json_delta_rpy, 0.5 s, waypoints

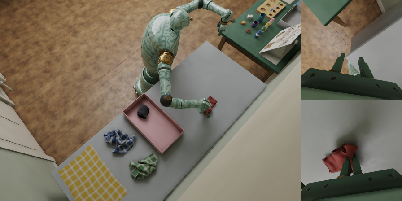R 486 -450 820, 25 20 -95, -72 -61 -32, 8. L 536 305 930, -1 0 -100, 7 -100 0, 42. Base. Camera 156 -1112 2322, -8 40 -91, 98 19 0

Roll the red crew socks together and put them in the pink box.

{"right": {"position": {"x": 6.0, "y": 7.4, "z": 9.9}, "rotation": {"roll": -11.3, "pitch": 13.1, "yaw": -0.2}, "grip": 0.07}, "left": {"position": {"x": 0.3, "y": 0.2, "z": -0.3}, "rotation": {"roll": -0.1, "pitch": 0.1, "yaw": 0.0}}}
